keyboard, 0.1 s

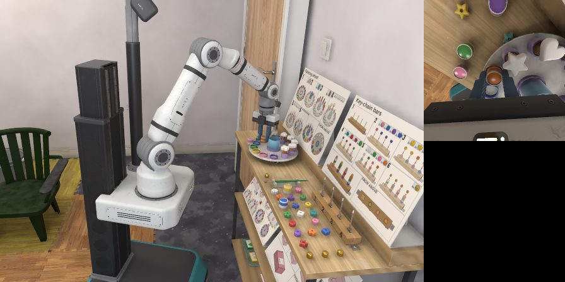R 252 604 1406, 0 100 0, 79 0 -62, 27. Base. Camera 655, 1 41 91, 100 -2 0

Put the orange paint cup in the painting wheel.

> z15
